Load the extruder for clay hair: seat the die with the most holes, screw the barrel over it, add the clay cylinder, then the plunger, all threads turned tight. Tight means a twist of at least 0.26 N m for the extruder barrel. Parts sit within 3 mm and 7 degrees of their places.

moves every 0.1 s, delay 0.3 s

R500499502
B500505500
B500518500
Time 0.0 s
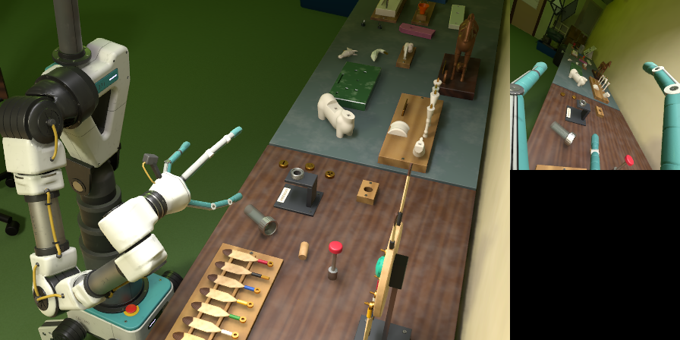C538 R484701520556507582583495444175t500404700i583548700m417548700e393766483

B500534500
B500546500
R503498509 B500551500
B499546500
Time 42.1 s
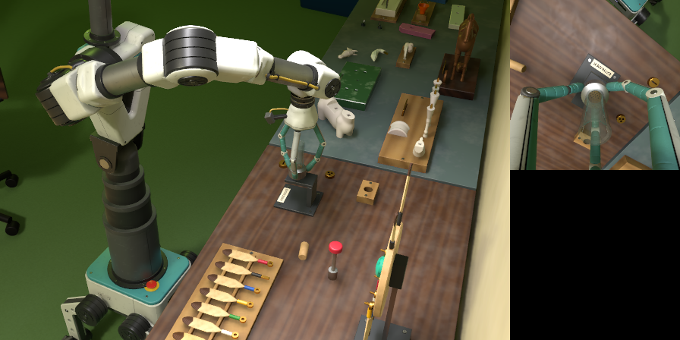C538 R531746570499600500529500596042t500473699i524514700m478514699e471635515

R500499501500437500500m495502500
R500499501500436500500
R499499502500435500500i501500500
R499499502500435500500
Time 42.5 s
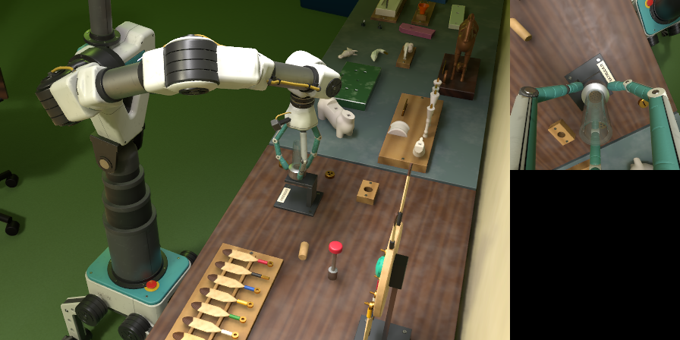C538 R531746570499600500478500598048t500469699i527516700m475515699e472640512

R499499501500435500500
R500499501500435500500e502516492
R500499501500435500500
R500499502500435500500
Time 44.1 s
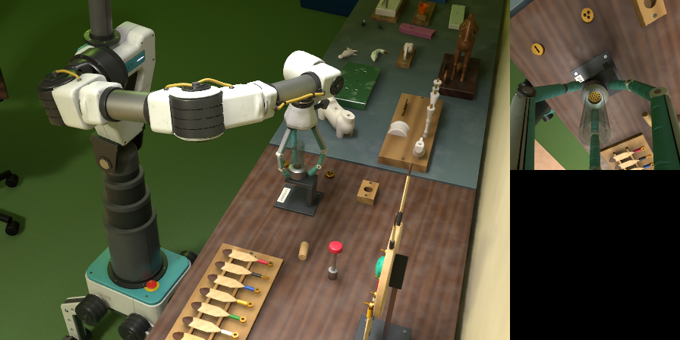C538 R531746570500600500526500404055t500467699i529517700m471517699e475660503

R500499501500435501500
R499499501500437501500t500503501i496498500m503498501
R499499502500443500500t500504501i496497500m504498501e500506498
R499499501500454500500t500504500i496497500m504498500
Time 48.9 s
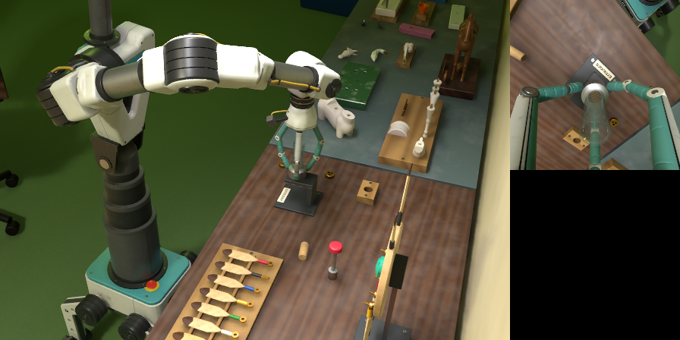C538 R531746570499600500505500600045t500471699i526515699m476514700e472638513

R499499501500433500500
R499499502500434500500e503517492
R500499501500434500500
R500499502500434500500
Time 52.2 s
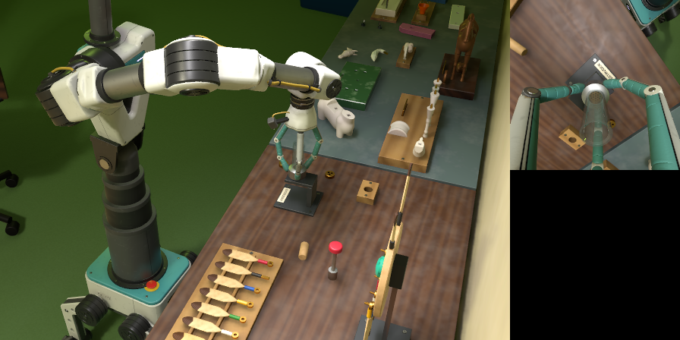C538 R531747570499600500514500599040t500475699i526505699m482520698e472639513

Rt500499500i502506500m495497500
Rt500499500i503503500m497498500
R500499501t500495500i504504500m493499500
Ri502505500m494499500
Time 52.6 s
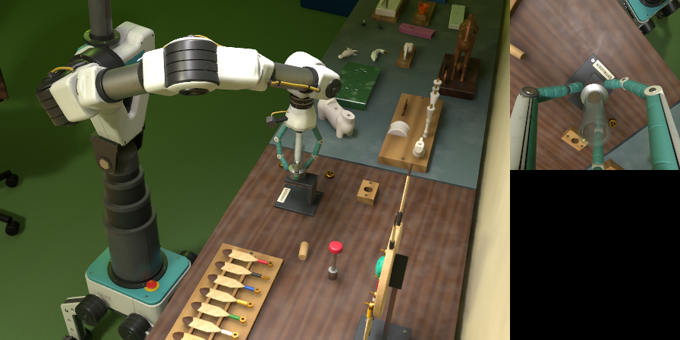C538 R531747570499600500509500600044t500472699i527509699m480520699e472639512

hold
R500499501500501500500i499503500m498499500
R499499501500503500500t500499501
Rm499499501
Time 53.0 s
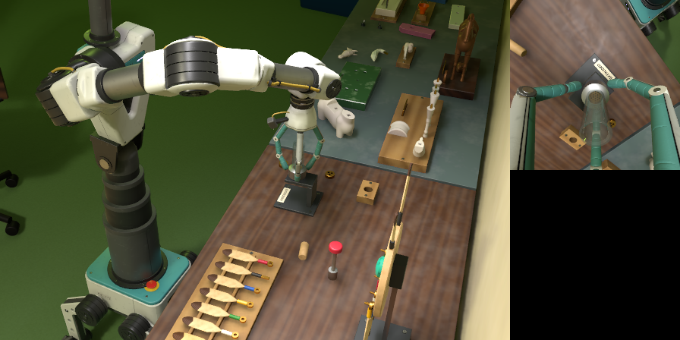C538 R531747570499600500507500600053t500467699i530514699m473518699e472640512

R499499501499503500500
R500499502
hold
R501499503500493500500
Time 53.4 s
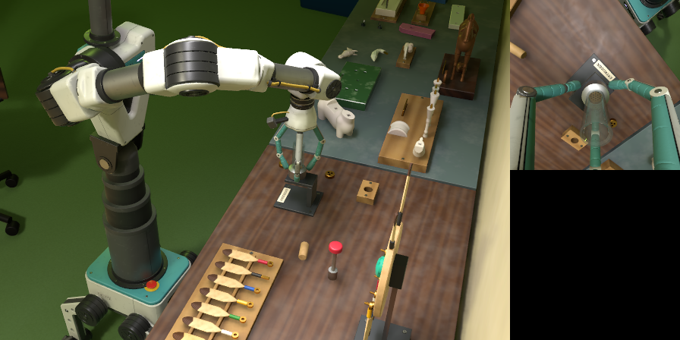C538 R531747570499600500510500600055t500466700i529516699m471517699e472639512

R500499502500479500500
R500499502501463500500
R500499501501451500500
R499500501500448500500t500506500i496498501m505497500
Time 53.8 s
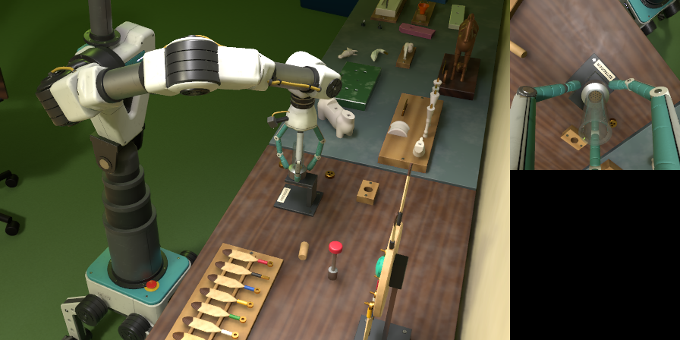C538 R531747570499600499506501600055t500466700i529516699m471517700e472639513

R499499501500451500500
R499499502500462500500t500506500i496498500m505497500e501507496
R500499501500477500500t500506500i495497500m505497500
Rt500506500i499499500m505497500
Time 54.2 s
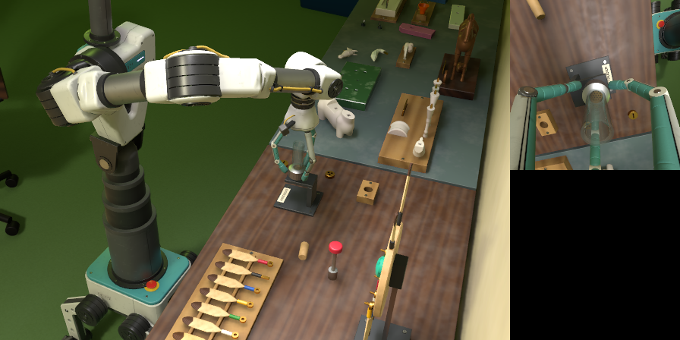C538 R531747570499600500451500587050t500469700i528515700m473516700e473644510

R500499501500497500500t500502499i497498499m502499499
R499499502500499500500t500509497i487492496m513493496
Rt500517494i476486491m523487491
Rt500520494i473484490m527485490
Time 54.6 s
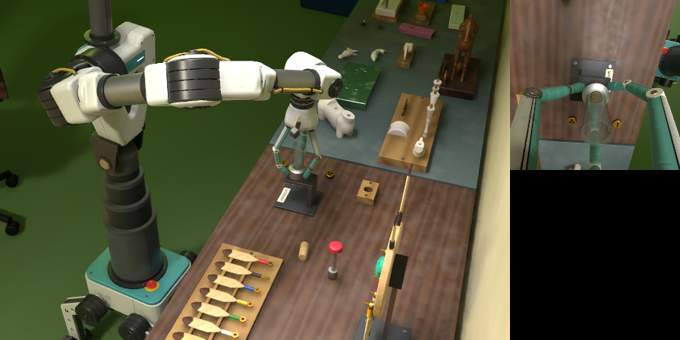C538 R531747570499600500430500571043t500474700i525515700m476514700e473645509

Rt500522493i471483489m529485489
hold
R500499502500501500500t500524492i468482488m532483487
R500498502499506500500t500526491i466480486m535482485
R499498502499511500500i465480485
R499498502499515500500t500526491i464480485m535481485
R499498501500517500500i463482485
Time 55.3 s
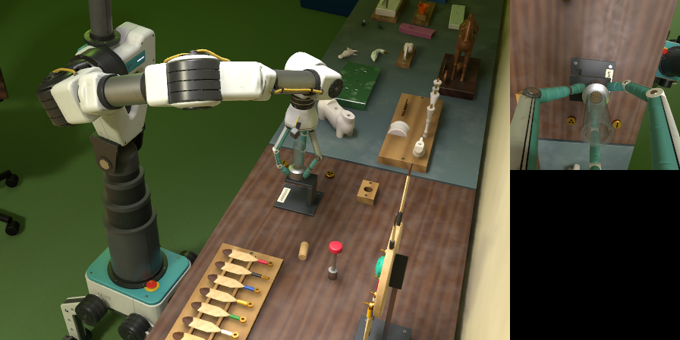C538 R531747570499600500429499571040t500475699i524514699m478512699e473645509

R499498501500517500500i462484485m532478486
R498498501500517500500i460487485m530477486
R498498501500514500500i458489485m528475486
R499499501500498500500i457491485m526473486
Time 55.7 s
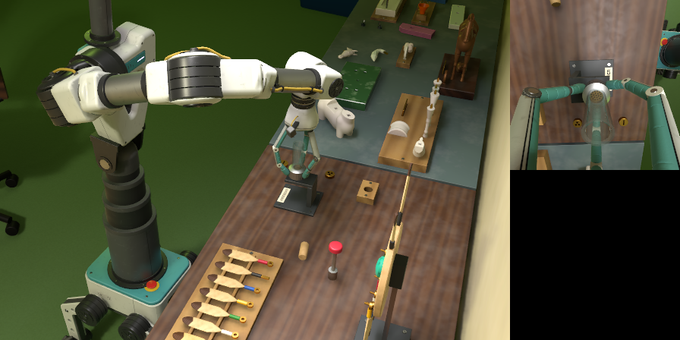C538 R531747570499600499441500581039t500476699i527511699m481515699e473644510

Ri455493485m525471486
Ri455494485m525470486
hold
hold
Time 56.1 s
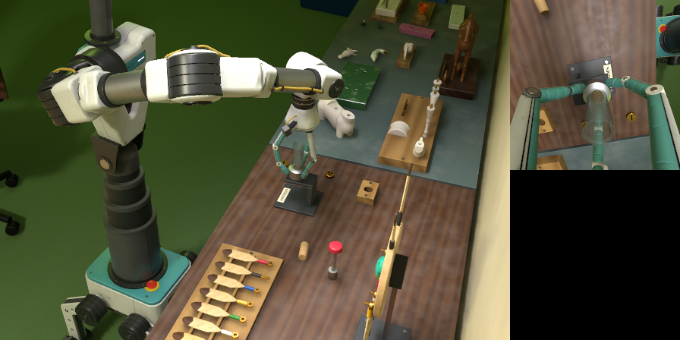C538 R532747570499600500452500588040t500476698i529509699m483518699e473644510

R499499502500507500500m526470486
R499499502500513500500t501533487i446485477m535464479
R499499501499518500500t501536486i445483475m537463477
R499499501499518500500i444484474m536462477
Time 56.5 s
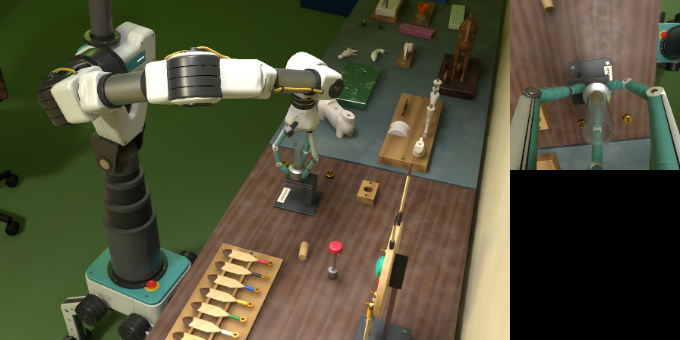C538 R531747570499600500447500585039t500476698i527512699m482516699e473644510

R499499501500495500500t501536486i444485475m534460477
R500499502t501536486i444487475m534457477
hold
hold
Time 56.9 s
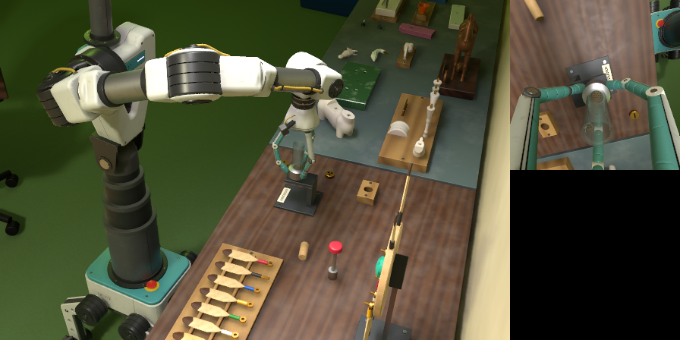C538 R531747570499600499461500592039t500476698i526511699m483518699e473643511

Rt501536486i447485476m538458475
R502499503500504500500
R502499503500510500500
R501499503500515500500t501537486m537457475
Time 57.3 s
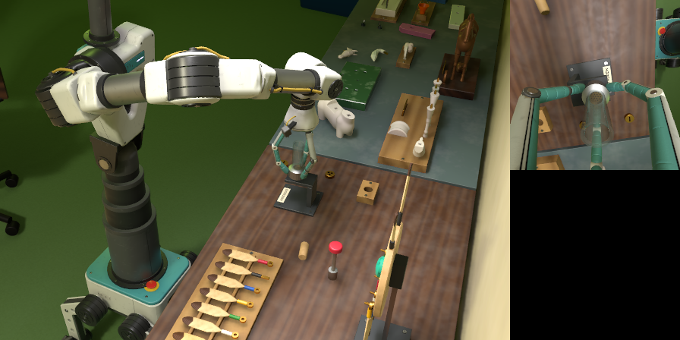C538 R531747570499600500451500587039t500475698i523513699m480516699e473644510

R501499502500518499500
R500499502500497500500t501537486i445487476m535455475
Rt501537486i444489476m534453475
hold
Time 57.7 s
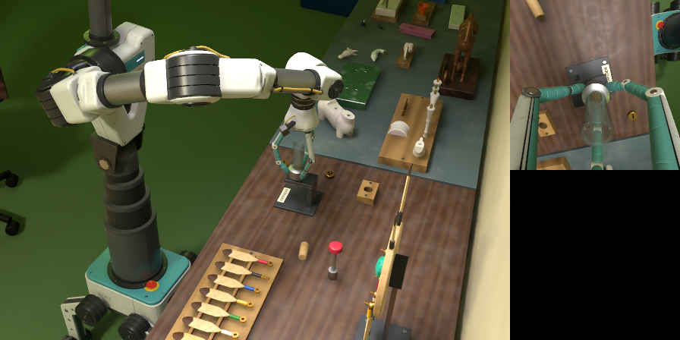C538 R531747570499600500460499592039t500475698i524512699m481517699e473644510

R501499502
hold
R500499502500500500500t501537486i448488476m536454474
hold
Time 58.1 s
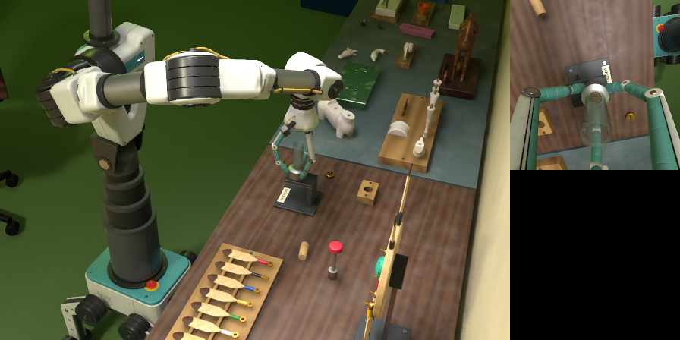C538 R531747570498600500454499589039t500475698i522513699m479516699e473644510

hold
Rt501537486i449488477m536453474
R500499501500500500500
hold
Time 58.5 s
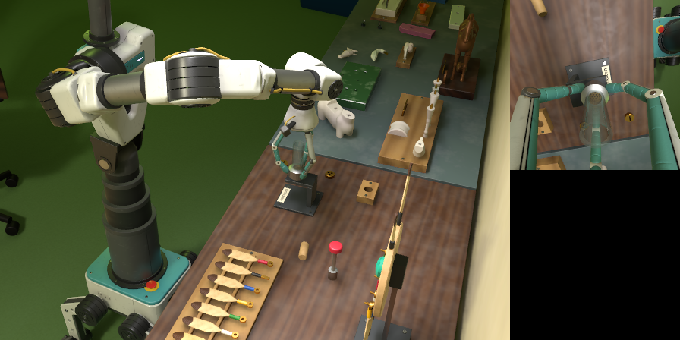C538 R530747570498600500453499588039t500474698i521514699m478515699e473645510

R500499501
Rt501538486i452487478
R500499501500500500500
hold
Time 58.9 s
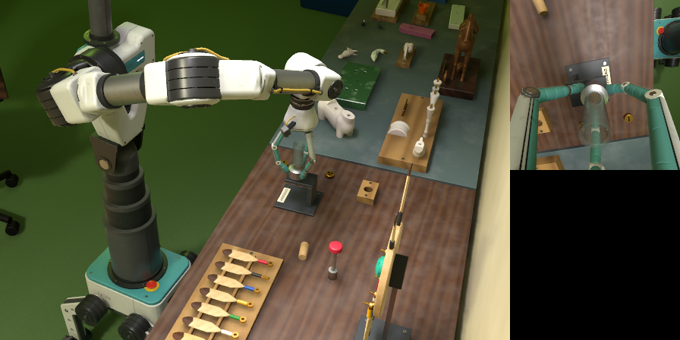C538 R530747570498600500451499587039t500474698i520514699m478514699e473645509

hold
Rt501538486i454485479
hold
R500499502500504500500t500520495i476492492m523477490
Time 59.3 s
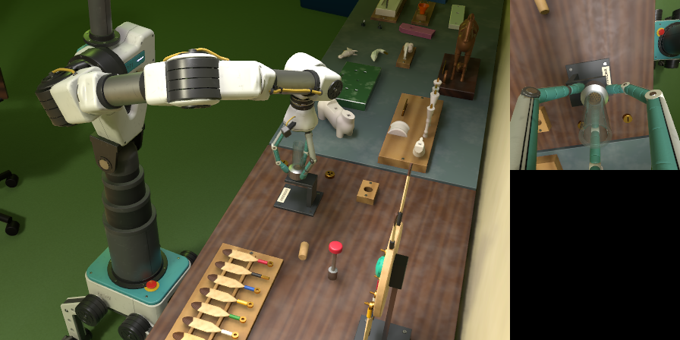C538 R530747570498600501450499586039t500474698i519515699m477514699e473645509

R502499502499509500500t500501500i499500500m500500501
R502499502499511500500t500499500i500501500m499500500
R502500502499509500500t500499500i500502500m497499500
R501497502500505500500t500498499i499502499m497499499
R500493501t500497500m498501500
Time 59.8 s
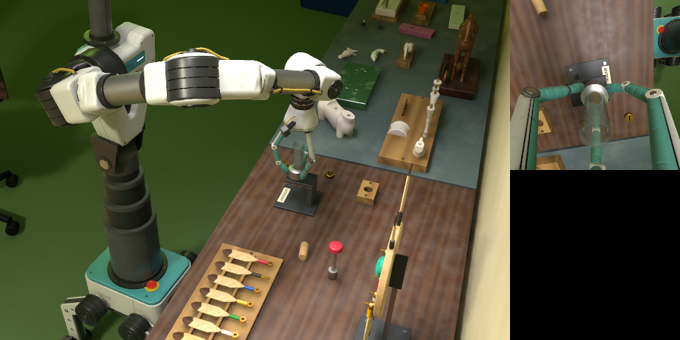C538 R530747570499600501452499588040t500473699i521514699m478515700e473645509

R500481501t500491500i506505499m493504500
R499467501t500492501i509504500m493504500
R499451501t500503501i503498501m504497500
R499439500i502498501m504497500
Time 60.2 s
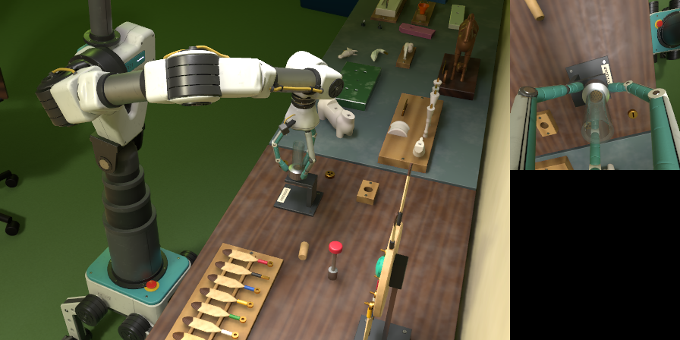C538 R531746570499600500460499591048t500470698i525518699m474515699e473644510

R499439491500499500500t500504500i501499500
R500449478500497500500t500501500i499499500m501500500
R501472461500494500500t500509498i486492497m513493497
R502497447500490500500t500502500i498499500m502499500
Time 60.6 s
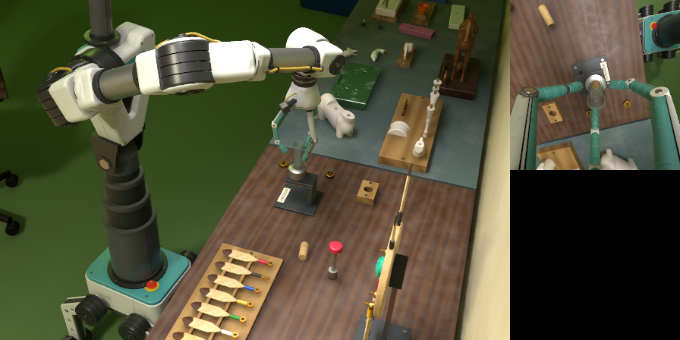C538 R531728570499600500460499592050t500471700i530518700m474515699e469637509

R502520440499487500500t500501500i497498500m500500501e485517465
R502535439499486500500t500498501i500500501e487524465
R501545444499485500500e489527468
R501550448500485499500
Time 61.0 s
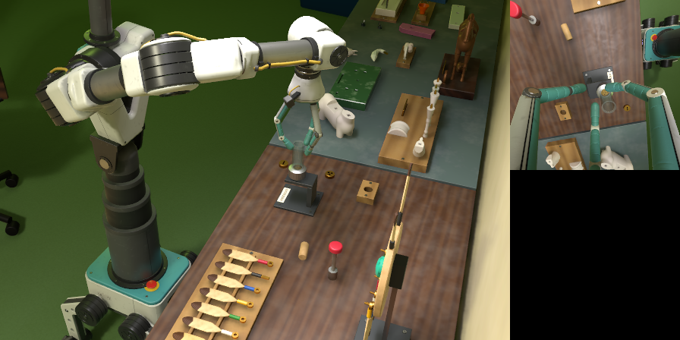C538 R532719558499600501454499589035t500476698i523513698m482511698e463634502

R501554453500486499500
R501555458499487499500
R501552467499490499500
R501545476499492499500
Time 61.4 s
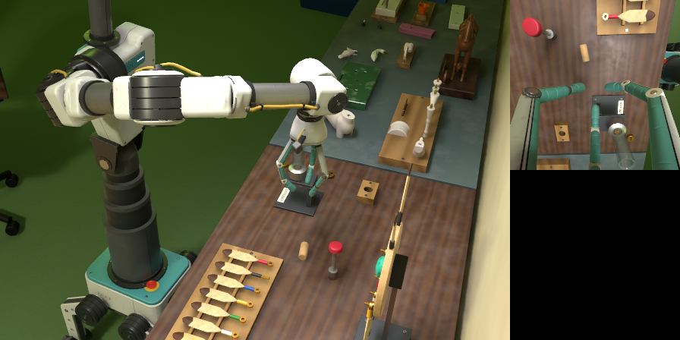C538 R533736534499600501437499577040t500474699i523513699m477513700e459643490

R500535486
R500524494499497500500
R500513499
hold
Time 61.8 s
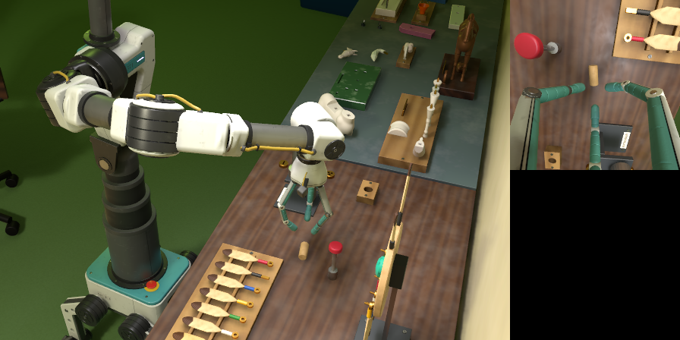C538 R533754523500600500428500569040t500474699i523513699m477513700e457654484

hold
hold
R500503501
R500509501500499500500
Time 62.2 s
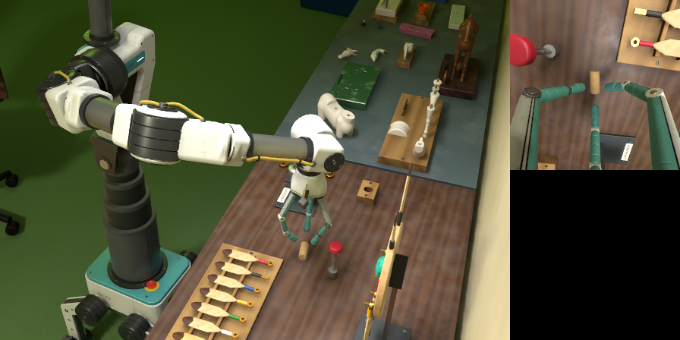C538 R533760521500600500427500568040t500474699i523513699m477513700e458658483

R500519501
R501524501501498500500t500502500i499499500m503498499
R500522502t500505500i497498500m505497499
R500515501e503507501
Rt500505500i497498500m504498500e502503501
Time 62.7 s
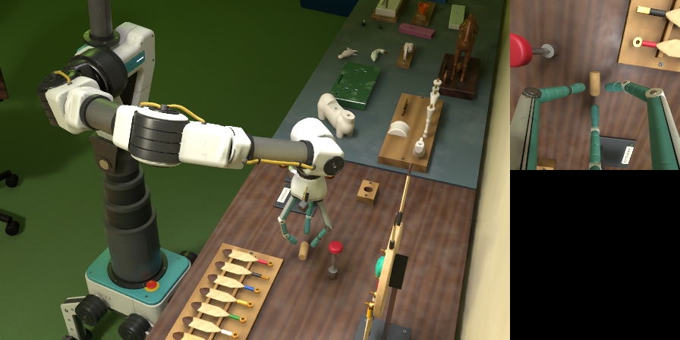C538 R533762521500600500426500567040t500474699i523513699m477513700e459660483

Rt500504500i497498500m503498500
Rt500504500i497498500m503498500
Rt500504500i497498500m504498500
Rt500504500i497498500m503498500
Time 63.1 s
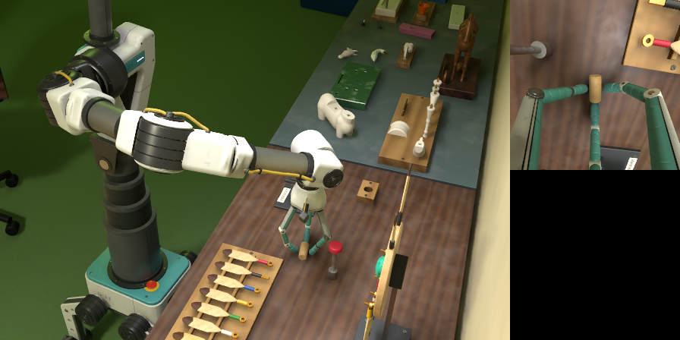C538 R534769521500600501425500566030t500479699i520511699m482511699e460663483

Rt500499500i501501500m504498500
Rt500503499i496498499m504498499
Rt500507498i490494497m508495497
Rt500510497i487493496m510494496
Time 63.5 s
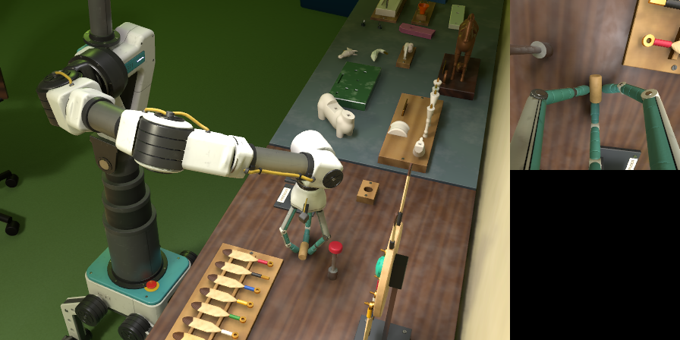C538 R534769521500600501425500566023t500483700i517510699m485509699e460663483

Ri489493496m510494496
Rt500510497i489492496m511494496
Ri489491496
R500495502t500510497i488491496
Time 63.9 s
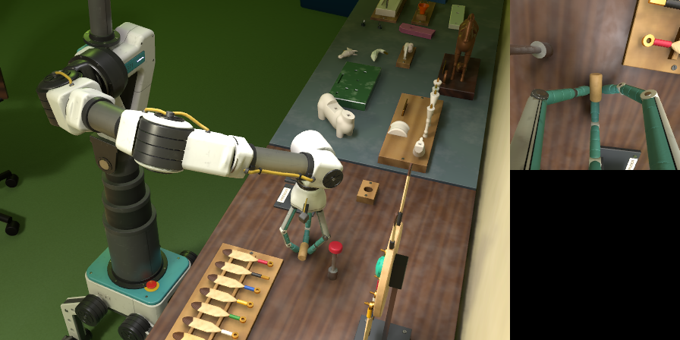C538 R534769521500600501425500566019t500485699i515510699m488507699e460663483

R499488502501501499500m511494496
R499476504504502496500
R497466506507504493500
R496457510512506489500
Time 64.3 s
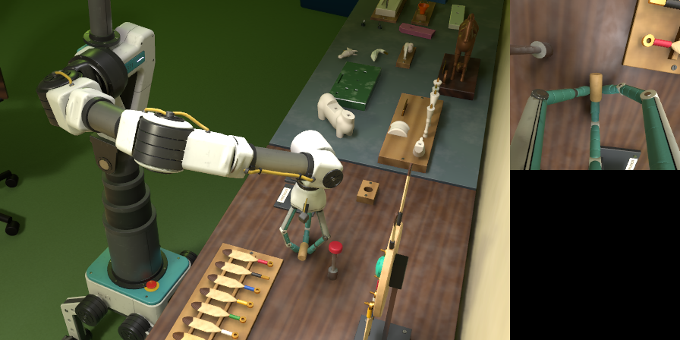C538 R534769521500600501425500566018t500485699i515510699m489507698e460663483

R495454514517507486500
R494455517520508484500
R494458518522508484500
R494461519523509484500
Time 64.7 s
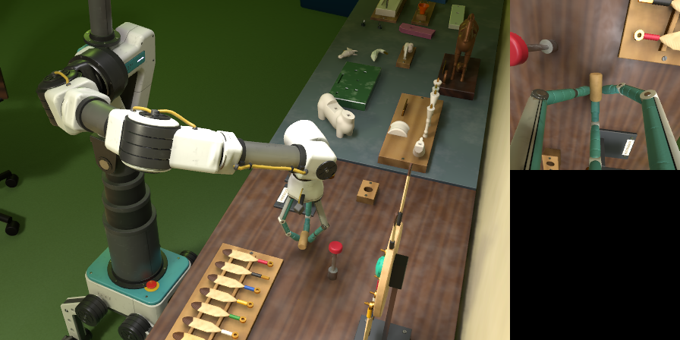C538 R534759524508599508428500569018t500485699i515510699m489507698e453659478

R494464520524509484500t500510497i487490495m510494496e451518474
R494466521524508484500e453524477
R495467522525507485500e456529480
R495469522525507485500
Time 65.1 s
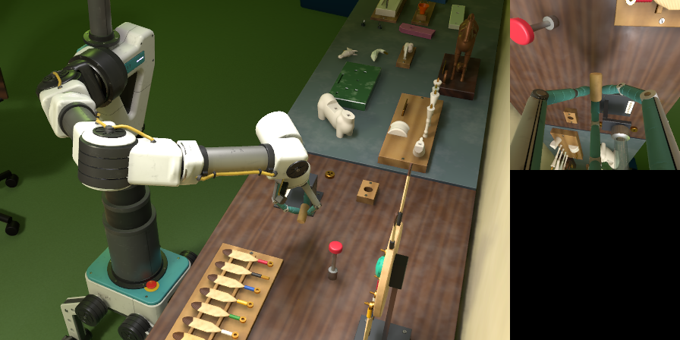C538 R533745530526592528434496575018t500485699i515510699m489507698e436661467

R495470523526506486500
R495471526526506486500
R495472528526505486500
R496474531527505486500
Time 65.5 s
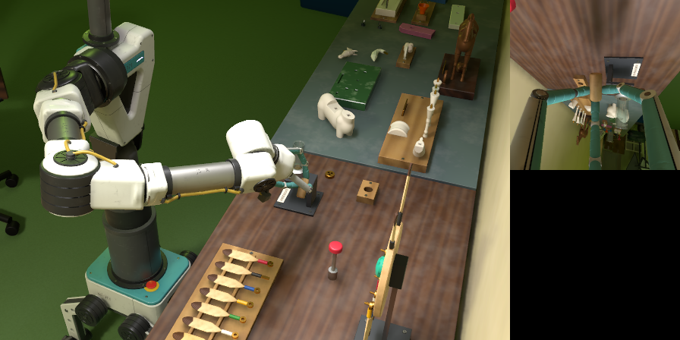C538 R533731540548571552440483578018t500485699i515509699m489507698e421669459

R496475534527504487500
R496478538526503488500
R496482540524502488500
R496491539520501490500
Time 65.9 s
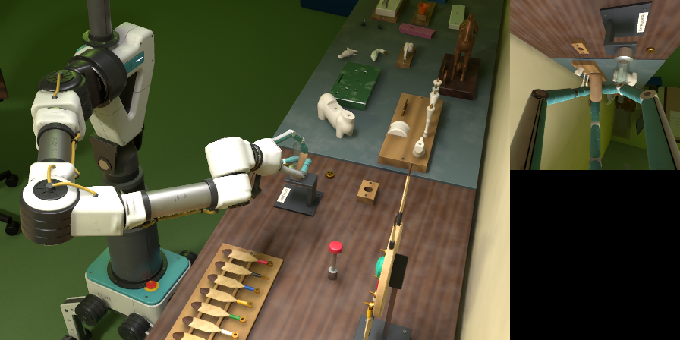C538 R532720549560547565442470575018t500485699i515509699m489507698e411683457

R497500534516501492500
R498505524510501495500
R499507515506501497500
R499504507i487489495m509494497
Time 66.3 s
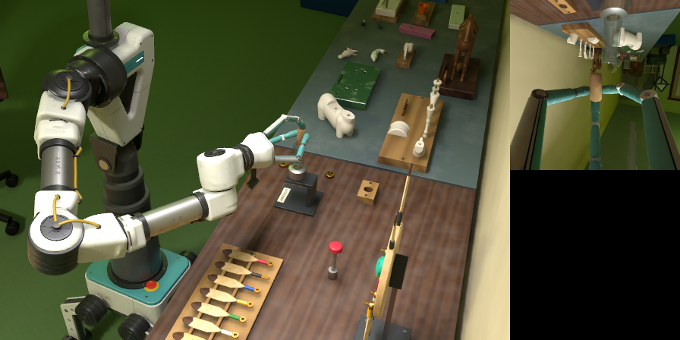C538 R531711563567514573438455565017t500485699i515509699m489507698e409706460

hold
hold
hold
hold
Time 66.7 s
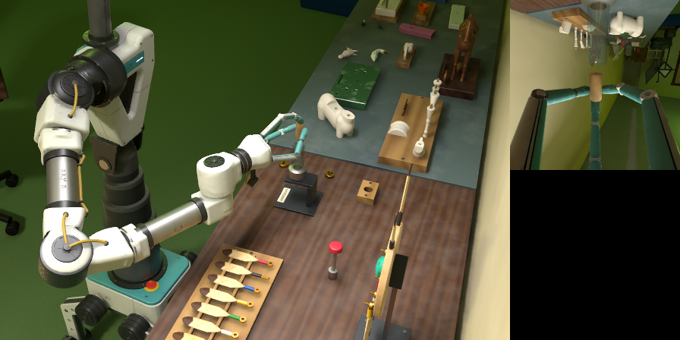C538 R530712569568504573437452561017t500485699i515509699m489507698e409720465

hold
R500499503
hold
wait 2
R499499502
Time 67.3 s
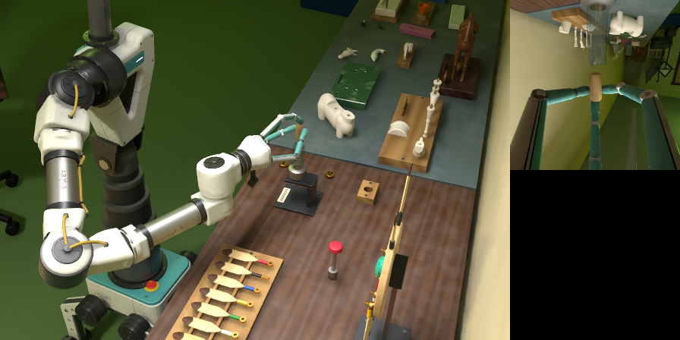C538 R530713569568503573437452561017t500485699i515509699m489506698e409721465

R499501502501500501500
R500503501502500502500
R500504501503500503500
R500504501503500503500
R500504501
R500505501
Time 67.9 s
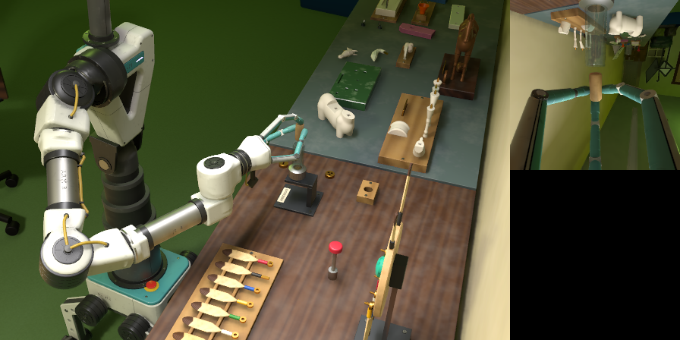C538 R530713570568503573437451560017t500485699i515509699m489506698e409721465

R499505501
R499505502
R499505502
R500505502
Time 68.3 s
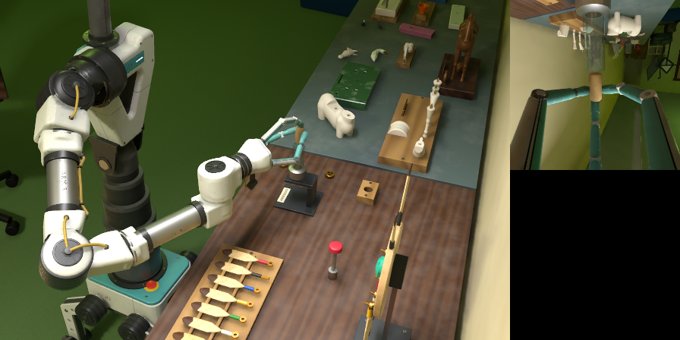C538 R531715569568503573439447559017t500485699i515509699m489506698e409723466

R500505501
R500504501i487489494m508494497
R499504501
R499505502
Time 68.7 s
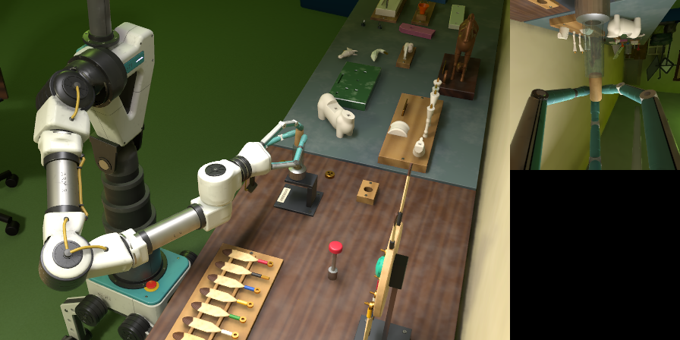C538 R530718570568503573439447559017t500485699i515509699m489506698e408725467

R499505502
R500505502
hold
hold
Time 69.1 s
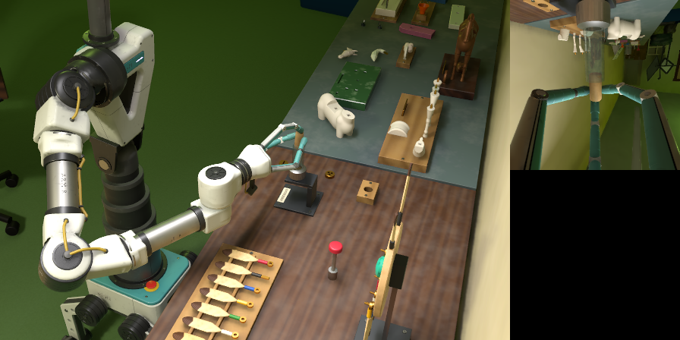C538 R530719569568503573439447559017t500485699i515509699m489506698e407727467

hold
R499499502500501501500t500508497i491492496m506496498
R499499502500502501500t500503499i497497499m502499499
R499499502500503500500t500499500i501500500m499500500
R499499502499504500500t500499500i501501500m499501500
